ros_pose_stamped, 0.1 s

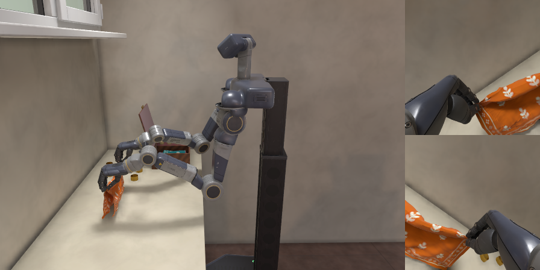R 633 40 959, 40 5 -91, 91 12 41, 0, tips 15 36 125, 22 49 125, 5 50 127, -13 47 121, -28 49 110. L 595 307 959, 41 5 -91, -90 -12 -41, 0, tips 16 -35 123, 21 -48 125, 4 -44 124, -12 -47 122, -28 -49 109. Base. Camera 67 1428 1542, 10 -95 -29, -99 -11 0
right_pose: {position: {x: 0.6331, y: 0.0397, z: 0.9586}, orientation: {x: 0.643, y: 0.737, z: 0.155, w: 0.138}}
right_gripper: {position: 0.0000}
right_thumb: {thumb_x: 0.0148, thumb_y: 0.0360, thumb_z: 0.1253}
right_index: {index_x: 0.0216, index_y: 0.0491, index_z: 0.1253}
right_middle: {middle_x: 0.0046, middle_y: 0.0505, middle_z: 0.1267}
right_ring: {ring_x: -0.0126, ring_y: 0.0470, ring_z: 0.1211}
right_little: {little_x: -0.0279, little_y: 0.0491, little_z: 0.1095}
left_pose: {position: {x: 0.5945, y: 0.3071, z: 0.9593}, orientation: {x: -0.736, y: 0.643, z: -0.138, w: 0.158}}
left_gripper: {position: 0.0000}
left_thumb: {thumb_x: 0.0162, thumb_y: -0.0351, thumb_z: 0.1229}
left_index: {index_x: 0.0212, index_y: -0.0477, index_z: 0.1248}
left_middle: {middle_x: 0.0042, middle_y: -0.0436, middle_z: 0.1240}
left_ring: {ring_x: -0.0123, ring_y: -0.0469, ring_z: 0.1219}
left_little: {little_x: -0.0277, little_y: -0.0491, little_z: 0.1093}
base: {forward: 0.0000, left: 0.0000, turn_left: 0.000}

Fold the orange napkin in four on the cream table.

right_pose: {position: {x: 0.6191, y: 0.0377, z: 0.9469}, orientation: {x: 0.643, y: 0.737, z: 0.155, w: 0.138}}
right_thumb: {thumb_x: 0.0205, thumb_y: 0.0804, thumb_z: 0.1004}
right_index: {index_x: 0.0186, index_y: 0.0262, index_z: 0.1133}
right_middle: {middle_x: 0.0051, middle_y: 0.0354, middle_z: 0.1184}
right_ring: {ring_x: -0.0126, ring_y: 0.0469, ring_z: 0.1212}
right_little: {little_x: -0.0275, little_y: 0.0499, little_z: 0.1095}
left_pose: {position: {x: 0.5805, y: 0.3052, z: 0.9464}, orientation: {x: -0.736, y: 0.643, z: -0.138, w: 0.158}}
left_thumb: {thumb_x: 0.0199, thumb_y: -0.0692, thumb_z: 0.1058}
left_index: {index_x: 0.0180, index_y: -0.0254, index_z: 0.1129}
left_middle: {middle_x: 0.0053, middle_y: -0.0358, middle_z: 0.1191}
left_little: {little_x: -0.0276, little_y: -0.0496, little_z: 0.1093}
base: {forward: -0.0001, left: 0.0000, turn_left: 0.000}
